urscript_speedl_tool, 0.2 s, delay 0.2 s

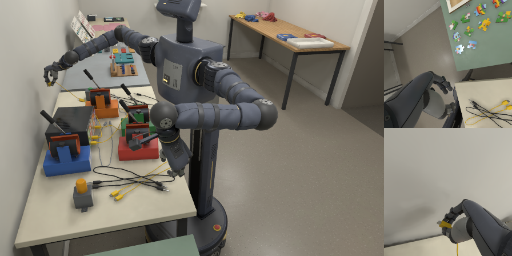R -779 659 1526, -29 96 0, -91 -27 32, 6, tips 14 35 124, 22 56 126, 6 58 125, -10 43 56, -22 41 51. L -56 578 720, -25 74 62, -63 -61 48, 28, tips 15 -25 124, 24 -69 126, 6 -68 125, -10 -40 66, -22 -39 60. Base. Camera 1711, 2 52 85, 100 -4 0

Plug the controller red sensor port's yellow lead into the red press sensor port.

speedl(in_tool([-0.042, 0.057, -0.054, 0.00, 0.00, 0.00]), a=5) # right
rq_move(255) # right
set_thumb([0.000, 0.000, 0.000]) # right
set_index([0.000, 0.000, 0.000]) # right
set_middle([0.000, 0.000, 0.000]) # right
set_ring([0.000, 0.000, 0.000]) # right
set_little([0.000, 0.000, 0.000]) # right
speedl(in_tool([0.000, 0.000, 0.000, 0.00, 0.00, 0.00]), a=5) # left
rq_move(181) # left
set_thumb([0.000, 0.000, 0.000]) # left
set_index([0.000, 0.000, 0.000]) # left
set_middle([0.000, 0.000, 0.000]) # left
set_ring([0.000, 0.000, 0.000]) # left
set_little([0.000, 0.000, 0.000]) # left
set_base([0.000, 0.000, 0.00])
